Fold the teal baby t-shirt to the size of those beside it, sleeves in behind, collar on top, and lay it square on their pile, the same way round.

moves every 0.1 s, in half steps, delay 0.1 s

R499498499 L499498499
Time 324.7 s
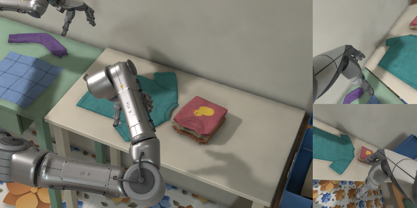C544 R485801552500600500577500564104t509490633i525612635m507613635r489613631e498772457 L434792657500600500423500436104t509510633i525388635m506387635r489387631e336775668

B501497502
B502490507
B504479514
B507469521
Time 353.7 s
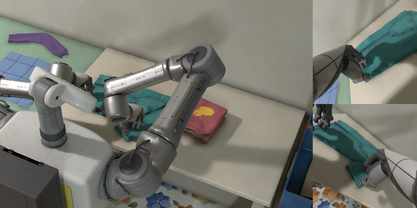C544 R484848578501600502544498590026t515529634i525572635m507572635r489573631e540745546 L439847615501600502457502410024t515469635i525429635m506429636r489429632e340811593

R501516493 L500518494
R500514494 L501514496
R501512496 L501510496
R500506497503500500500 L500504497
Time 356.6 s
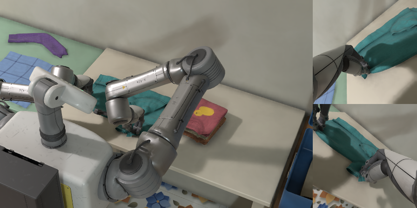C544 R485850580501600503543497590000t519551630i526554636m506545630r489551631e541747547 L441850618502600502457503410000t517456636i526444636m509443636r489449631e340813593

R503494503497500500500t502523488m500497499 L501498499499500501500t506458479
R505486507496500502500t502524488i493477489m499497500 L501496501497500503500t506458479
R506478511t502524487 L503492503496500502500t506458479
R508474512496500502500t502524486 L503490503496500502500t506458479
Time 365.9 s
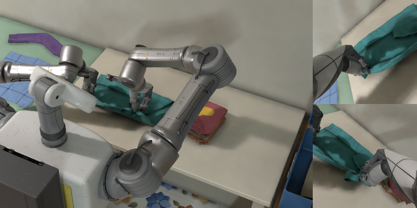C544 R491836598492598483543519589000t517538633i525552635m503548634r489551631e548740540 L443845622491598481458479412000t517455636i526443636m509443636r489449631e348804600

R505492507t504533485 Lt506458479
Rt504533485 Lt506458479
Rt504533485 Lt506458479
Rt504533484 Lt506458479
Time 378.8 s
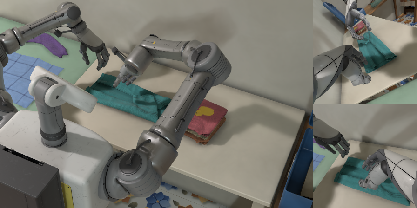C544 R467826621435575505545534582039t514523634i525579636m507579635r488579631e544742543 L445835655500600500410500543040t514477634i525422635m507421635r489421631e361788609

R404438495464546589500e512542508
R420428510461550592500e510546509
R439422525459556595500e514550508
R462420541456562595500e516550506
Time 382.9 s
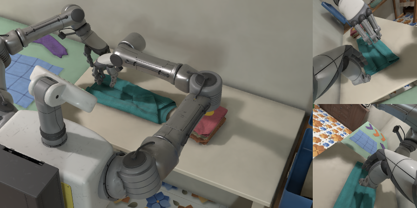C544 R458831623500600500411500546035t514525635i525576636m506577636r488577631e543774550 L451837653500600499411500545035t514475634i525424635m506423636r489423631e364789610

R471516511 L518510489501502499500
R471520511 L517512491
R472522510 L517514491500502500500
R472522507 L515514492
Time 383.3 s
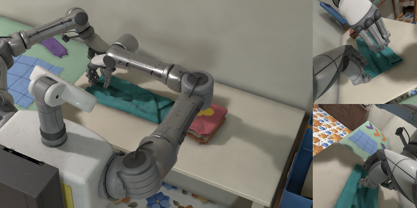C544 R452835626500600500411500547034t514525634i525576636m506576636r488577631e537777553 L454840652500600499411500546035t514475634i525424636m506423636r489423631e367791610

R475522507 L514516491500502500500
R475524507 L512518492
R476526508501500501500 L510520495500500497500
R480528506503500503500 L506518497
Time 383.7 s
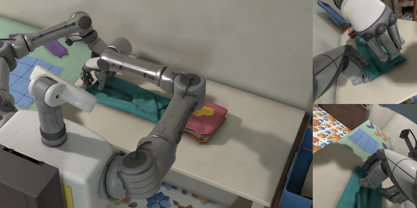C544 R447840628500600500411500546034t514525634i525576636m506576636r488577631e532780556 L456844651501600499412501547035t514475634i525424636m506423636r489423631e368793610

R486530503 L503516497
R493528499 L501516496499500499500e507506501
R497526497501500501500e494516500 L501516496
R500524497 L500514497
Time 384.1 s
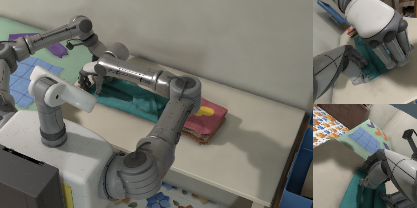C544 R445847628499600501411499546034t514525634i525576636m506576636r488577631e530785556 L456848651502600498411503546035t514475634i525424636m506423636r489423631e369795610

R501518499501500501500 L500510497
R500516497 L500508497
R501510496
Lm500500499
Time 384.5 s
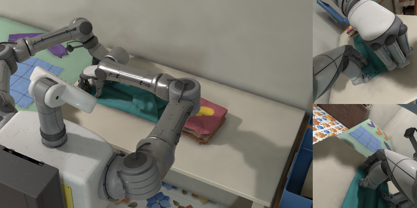C544 R445849628498600501411498546034t514525634i524576636m506576635r488577631e530786556 L456850651502600498411503546035t514475634i525424636m506424636r489423631e369796610

Ri500501500
hold
Ri501501499
Rt500502500i501498500m500499500r500499500 Lt500499500i500502499r500502500
R504504496t501505500i500495500m500495500r500495500 L503502497t501496501i500506500m500504501r500505500
R505504494i500496500 L506502497t501496500i500505500r500505500
R508504494t501505500i500495500m500495500r500495500 L507500495t501495500i500504500m500504500r500505500
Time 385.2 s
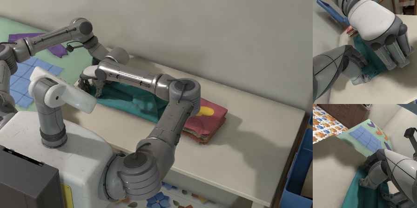C544 R445850628498600501411498546030t515527634i525573636m506573635r488574631e530786556 L457850651502600498411503546031t515473634i525427635m506425635r489426631e369796610

R508504494t501505500i500495500m500495500r500495500 L505502494t501494500i500506500m500505500r500505500
R508504494i500495500m500495500r500495500 L507502493500500497500m500505500r500505500
R508504494t501504500i500494500m500495500r500495500 L508502494t501496500i500505500m500505500r500505500
R508504494t501504500i500495500m500495500r500495500 L507502495t501495500i500506500m500505500r500505500
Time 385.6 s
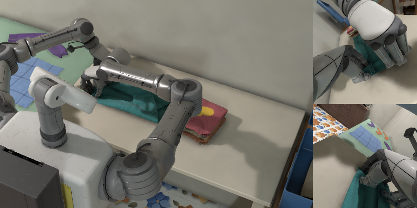C544 R446850628498600501411498546018t516533634i525567636m506567635r489567631e532787555 L458850650503600498411504546019t516467635i525433636m506432635r489433631e369796610

R508504494t501504500i500494500m500495500r500495500 L507502495t501495500i500506500m500505500r500505500
R508504494t501504500i500494500m500495500r500495500 L508502494t501495500i500506500m500505500r500506500
R508504494t501504500i500494500m500495500r500495500 L508502494t501495500i500507500m500505500r500506500
R508504494t501504500i500493499m500495500r500495500 L507502495t501494500i500507500m500505500r500506500
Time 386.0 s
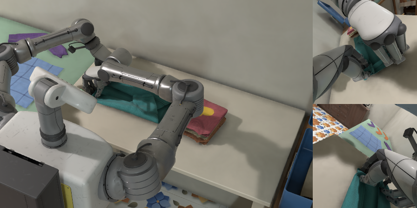C544 R447849627498600501411497546009t516537634i525562636m506562636r489562631e533787555 L459850650504600498411504546010t516464635i525439636m506437635r489439632e370796610

R508506494t501504500i499492499m500494499r500495500 L505504494t501494500i500507499m500505500r500506500
R507506493t501505500i499492499m500494499r500495500 L504504496t501492499i500508498m500506500r500506500
Rt501506500i499498499m500493499r500495500 Lt501496499m500506500r500505500
Rt500502499m500493499r500495500 L503504497499500499500m500506499
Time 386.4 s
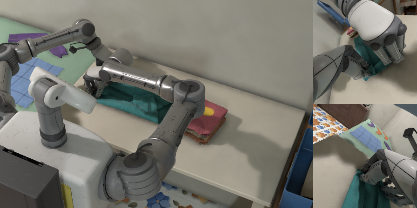C544 R448849627498600502412497546004t516538635i525558637m507559636r489556631e534787554 L460849649504600498411504546003t516463636i526445636m507442636r489447632e370797610

R503506497t501510497i499492497m500496498 Lt501494499i498503499m500502499
Rt503525491i497485494m499492496 Lt503480494i497509497m499505497
Rt505538484i495479491m499489494 Lt504466487i495516493m499508495
Rt506543480i494479489m499488493 Lt506457479i494522489m499512493
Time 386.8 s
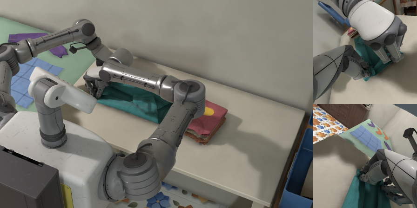C544 R448849627498600501411498546002t516537635i525553635m507557636r489552632e534787554 L460849649504600498411505546001t516462636i526446636m506444636r489449632e370797610

Rt506542480 Lt506458480
Rt506542480m498488494 Lt506459480
Rt506541480i493478489 Lt506459480i494523489
Rt506541480 Lt505459480
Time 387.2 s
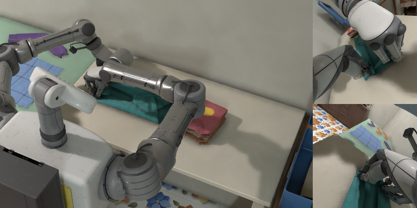C544 R448849627498600501412498547001t516539635i526554636m508557636r489552632e534787554 L460850649504600498411505546000t517461635i525445636m506444635r489449632e370797610

Rt506541480 Lt505459480
Rt505541480 Lt506459479m499511494
Rt505541480 Lt506459479
R501500496t506541480 L501498499501500501500t506459479
R504496496t506541480 L503494497t506459480
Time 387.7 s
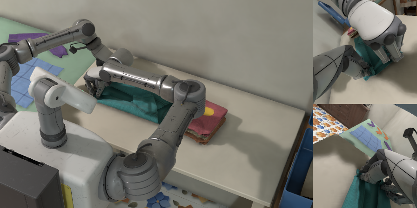C544 R449849627498600501412498547001t516539635i526554636m508557636r489552632e534786554 L460849649504600498411504546000t517460635i526446636m505445635r489449632e370797610

R505490494500500503500t505541480 L505488494500500503500t505459480
R508482491t505541480m498487493 L508480494502500504500t505460480
R511476491t505541480 L511474491t505460480
R514474491501500501500t505541480 L512474490503500503500t505460480
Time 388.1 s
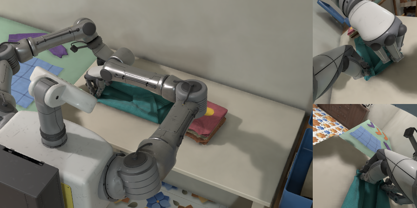C544 R450847626497600501412497547000t517539635i526555636m509557636r489552632e536785553 L462846649502600499411502546000t517460635i526446636m505446635r489449632e371795611

R512476490t505541480 L514476491503500503500t505460480
R515476489t505541480 L515476489502502504500t505460480
R517478491t505541480 L518476489502502504500t505460480
R516478488t505541480 L518478489503500503500t505460480
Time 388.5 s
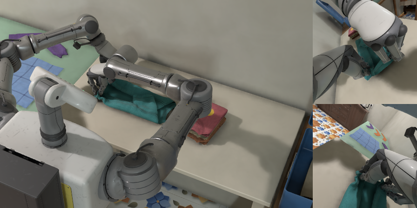C544 R453842625496600502412496546000t517539635i526555636m509557636r489552631e540783552 L464842647499600500412500547000t517460635i526446636m505446635r489449632e373792612

R516482488501500501500t505541480 L516482488t505460480
R516484488t505541480 L516482488501500501500t505460480
R515488489t505541480 L515484489500500503500t505460480
R512488492499500501500t505541480e507494495 L512488492t505460480
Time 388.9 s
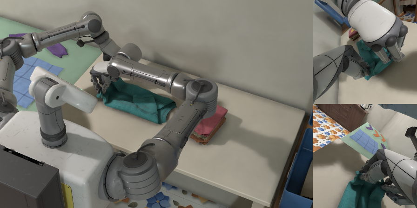C544 R456839623496600503412495546000t517539635i526555636m509557636r489552631e544781550 L467839645498600501411498546000t517460635i526446636m505446635r489449632e375790612

R505492494t505541480e500496500 L508494494501500501500t505460480
R501496496t505541480e500496500 Lt505460480
Rt505541480 Lt505460480e509504502
Rt505541480 Lt505460480
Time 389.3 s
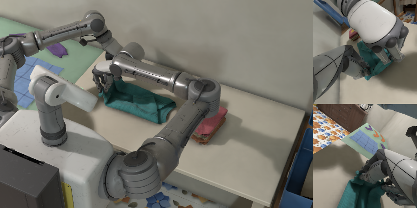C544 R457838622495600502412495546000t517539635i526555636m509557636r489552631e544780550 L469838645497600501411497546000t517460635i526446636m505446635r489449632e376790612

Rt505541480 Lt505460480
Rt505541480 Lt505460480
Rt505541480 Lt505460480
Rt505541480 Lt505460480
R503496497t505541480 L503496497t505460480
R505492494t505541480 L504490496t505460480
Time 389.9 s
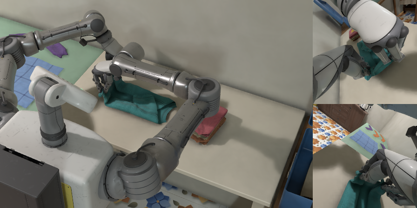C544 R457838623495600502412495546000t517539635i526555636m509557636r489552631e544780550 L469838645497600501411497546000t517460635i526446636m505446635r489449632e376789612

R508486491501500501500t505541480 L508486494501500501500t505460480
R511482491t505541480 L511482491t505460480
R514482491501500501500t505541480 L512482490500500503500t505460480
R514480491501500501500t505541480 L514480491500500503500t505460480
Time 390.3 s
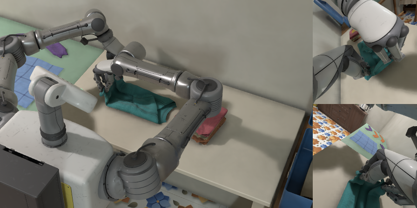C544 R459836622495600503412494546000t517539635i526555636m509557636r489552631e547778548 L470835644496600502411496546000t517460635i526446636m505446635r489449632e377788613

R515480489t505541480 L515480489503500503500t505460480
R518478489500500503500t505541480 L518478489503500503500t505460480
R518478487t505541480 L519476488502500504500t505460480
R522478485500500503500t505541480 L519476488t505460480
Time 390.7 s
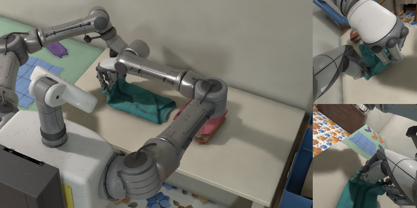C544 R462831620493600503412492546000t517539635i526555636m509557636r489552631e551777546 L474831642494600503412493546000t517460635i526446636m505446635r489449632e380785613

R524478486501500501500t505541480 L524476486503500503500t505460480
R525478485501500501500t505541480 L525476485503500503500t505460480
R526478483502500504500t505541480 L526478483502502504500t505460480
R529480483502500504500t505541480 L526480483502500504500t505460480
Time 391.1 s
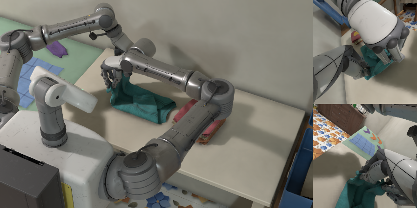C544 R466827618492600504412491546000t517539635i526555636m509557636r489552631e556775542 L478827640492600504412491546000t517460635i526446636m505446634r489449632e385783614

R530480482502500504500t505541480 L532480483503500506500t505460480
R532480480503500506500t505541480 L533480482503500506500t505460480e537478501
R533482479503500506500t505541480 L535480480503500506500t505460480e543480501
R535484480503500506500t505541480 L534484477505500507500t505460480e541484500
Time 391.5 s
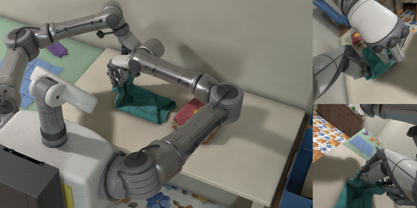C544 R473823614488599506412486546000t517539635i526555636m509557636r489552631e562775536 L484823637488599506412487546000t517460635i526446636m505446634r489449632e391779614

R535490480502500507500t505540480 L536490479505500507500t505460480
R536498479503500508500t505540480e531514466 L535498480505500507500t505460480
R535502480505500510500t505540480e533512465 L535502480505500507500t505460480
R535512480503500508500t505540480 L535510480506500508500t505460480
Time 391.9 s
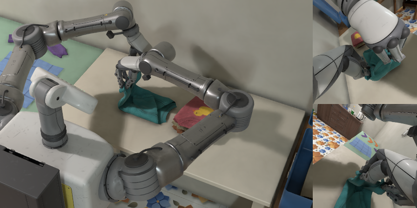C544 R481822610482598510413480546000t517539635i526555636m509557636r489552631e569777529 L493822633482598509413480545000t517460635i526446636m505446634r489449632e399777614

R535518480503500508500t505540480 L535518480506500508500t505460480
R535518480505500510500t505540480 L535518480506502508500t505460480
R532524480505500510500t505540480 L532522480506502508500t505460480
R530524482505500507500t505540480 L530522482505500507500t505460480
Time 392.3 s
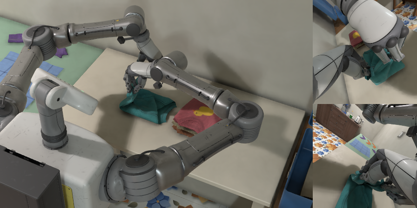C544 R487826607476596512415473545000t517540635i526555636m509557636r489552631e575783521 L499826630477596512415473545000t517460635i526446636m505446634r489449632e408778613

R529524483505500507500t505540480 L529524483505500507500t505460480
R526522483505500507500t505540480 L525522485505500507500t505460480
R525522485503498506500t505540480 L524522486505500507500t505460480
R522522485503498506500t505540480 L522522485503500506500t505460480
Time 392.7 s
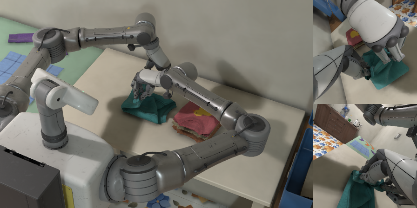C544 R493831604471595515416468544000t517540635i526555636m509557636r489552631e578788514 L505831627471595515416467544000t517460635i526446636m505446634r489449632e416779611

R521522486503500506500t505540480 L521520486503500506500t505460480
R519522488503500506500t505540480 L521520486504500504500t505460480
R519522488502500504500t505540480 L519520488504500504500t505460480
R516522488502500504500t505540480e503518481 L516522488503500503500t505460480e529504489
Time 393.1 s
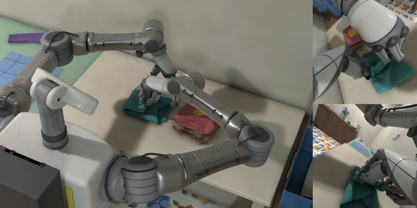C544 R498836602467593517417463543000t517540635i526555636m509557636r489552631e580794509 L510836624467593517418463543000t517460635i526446636m505446634r489449632e422781609

R515520489502500504500t505540480 L515520489502500504500t505460480
R514518491502500504500t505540480 L512518492503500503500t505460480
R511520491502500504500t505540480 L511518491503500503500t505460480
R510516493t505540480 L510516493503500503500t505460480
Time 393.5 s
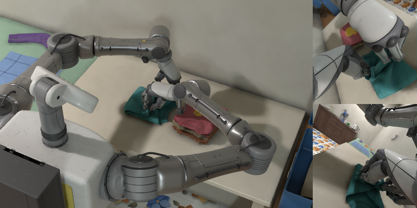C544 R502841600464591519419460543000t517540635i526555636m509557636r489552631e581797505 L513840622464592519419460542000t517460635i526446636m505446634r489449632e427781607

R507514493501500501500t505540480 L507514493t505460480
R505514494501500501500t505540480 L505512494501502501500t505460480
R504510496t505540480 L504508496t505460480
Rt505540480 L501502496501500501500t505460480
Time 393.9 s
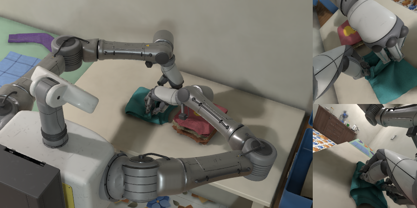C544 R504844599463591519420458542000t517540635i526555636m509557636r489552631e581800502 L515843621463591520420458542000t517460635i526446636m505446634r489449632e430783605

Rt505540480 Lt505460480
Rt505540480 L496498499500500500500t505460480
Rt505540480 L497498500t505460480
Rt505540480 Lt505460480
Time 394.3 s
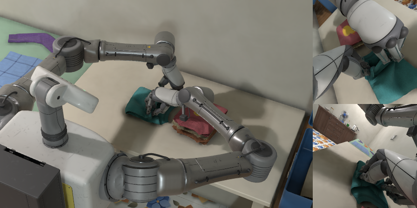C544 R504844599463591519420458542000t517540635i526555636m509557636r489552631e582800502 L515844621463591520420458542000t517460635i526446636m505446634r489449632e430783605

Rt505540480 Lt505460480
Rt505540480 Lt505460480
Rt505540480 Lt505460480
R494498500t505540480 L494498500t505460480
R493498499t505540480 Lt505460480
Rt505540480 Lt505460480
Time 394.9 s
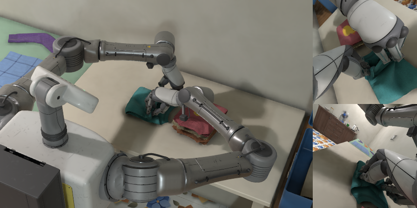C544 R503844599463591519420458542000t517540635i526555636m509557636r489552631e581800503 L515843621463591520420458542000t517460635i526446636m505446634r489449632e430783605

R497498497501500501500t505540480 Lt505460480
Rt505540480 Lt505460480
R499500499500500500500t505540480 Lt505460480
R497498500t505540480 Lt505460480
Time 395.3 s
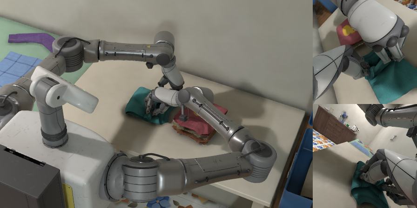C544 R503844599462591520420458542000t517540635i526555636m509557636r489552631e581800502 L515843621463591520420458542000t517460635i526446636m505446634r489449632e430783605

Rt505540480 Lt505460480
Rt505540480 Lt505460480
Rt505540480 Lt505460480
Rt504535483i494480490m497490494r500502500 L496496499t505464483i494519491m501506496r500497500
R500498497498500496500t501516493i498496497m498501497r500512501 L496492499497500497500t501484493i498502498m502494500r500492500
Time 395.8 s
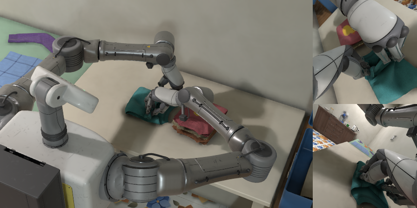C544 R503844599463591520420458542000t517540635i526556636m508557636r489553631e581800503 L515843621463591520420458542000t517460635i526446636m505445634r489447632e430783605

R500496497497500494500t498492498i500515499m499513499r500522500 L496490499497500494500t498507498i500485500m501484500r500481500
R499494499495500493500t497483499i500520499m499518500r500523500 L496492499497500492500t497517499i499483499m501479501r500480500
R496494499497500492500t497479500i499520499m499517500 L496496499497500492500t496522501i499479499m500482501r500486500
R497494500495500490500t498487501 L497496500495500490500t498514501i499486500m500490501r500490500
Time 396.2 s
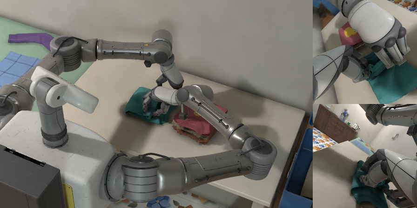C544 R504843598467593517418463543031t515527634i526574635m507574635r488576632e582797504 L515842621467593518418463543030t515473634i525428635m507425635r489428632e427783607

R497494500494500489500t499496500i499504500 L497496500494500489500t499504500i500494500m500497500
R496496499494500486500t500501500i500499500m500501500 L497496500492500488500
R496496499494500486500 L494496500492500488500t500499500i500501500
R496496499494500486500e493470526 L494496500492500485500
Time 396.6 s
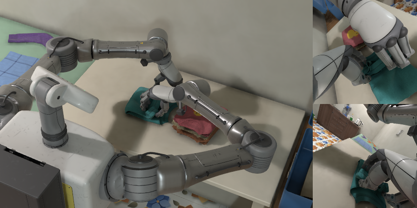C544 R504843598475596513415472545038t514523634i525578635m506578635r488578632e581792507 L515842621475596513415472545039t514477634i525422635m507422635r489422632e423786608

R494496500492500485500 L496498499492500485500
R494498500491500483500 L496498499492500485500
R497498500491500483500 L494500500491500483500
R497498500492500482500 L494500500491500483500
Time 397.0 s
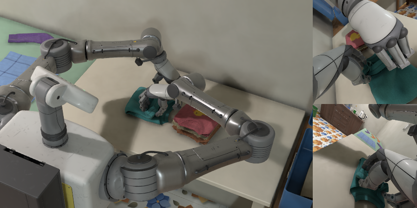C544 R504843598487599506412486546038t514524634i525577635m506578635r488578632e580786512 L515842621488599506412486546038t514477634i525422635m507422635r489422632e417789609

R494500500492500482500 L494500500489500482500
R494500500491500481500 L494500500491500481500
R494500500489500479500i500501500r500499500 L494502500489500479500
R494500500489500479500t500505500i499498500m500499500r500496500 L494500500489500479500
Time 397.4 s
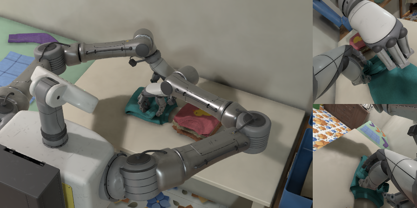C544 R504843598500600500411500546038t514524634i525577635m506578635r488578632e577782517 L515842621499600500412499547038t514477634i525422635m507422635r489422632e411795610

R494500500491500481500t501509499i499496500m500498500 L496500499489500479500
R496498499491500481500t501511498i499494499m500497499r500496500 L497502500491500481500
R496498499492500485500t500507499m500497500r500497500 L497500500492500485500e486518498
R499498499495500490500t499501500i500498500r500497500
